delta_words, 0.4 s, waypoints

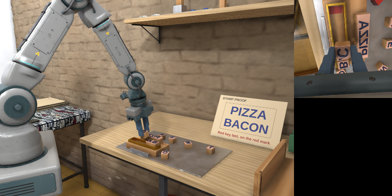R -20 340 972, 14 98 15, 64 -20 75, 27. Base. Camera 433, 0 20 98, 100 2 0

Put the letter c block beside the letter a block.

R right 1 down 17 near 1 tipaway 0 close 27
